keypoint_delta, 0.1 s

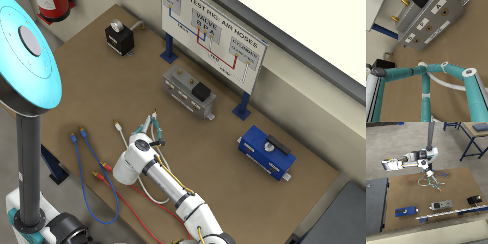R -62 1452 745, 21 53 82, -12 85 -52, 2, tips 0 -8 198, 8 2 199, -7 2 199. Base. Camera 1556, 3 89 46, 100 -3 0

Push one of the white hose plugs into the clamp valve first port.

R501516499561491477558484485t500502499i490497496m511496496 B500500500
